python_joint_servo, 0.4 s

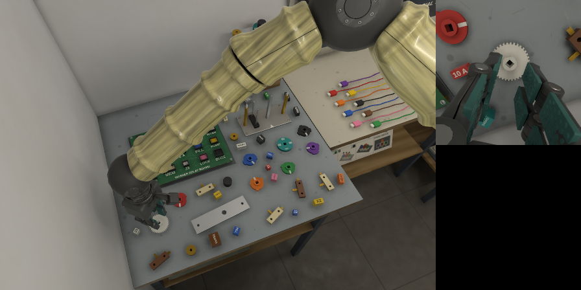R joints 117 -5 41 87 -49 -48 41, 733 163 881, 0 -1 -100, -38 92 -1, 27. Torso joints 657. Base. Camera 396 245 1679, 39 -38 -84, -71 -70 -2
arm.servo_j([2.046, -0.083, 0.721, 1.525, -0.853, -0.843, 0.711])
arm.gripper.move(0.027)
torso.move(0.657)
base.move(0.000, 0.000, 0.000)

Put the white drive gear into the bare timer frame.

arm.servo_j([2.028, -0.093, 0.699, 1.536, -0.864, -0.807, 0.715])
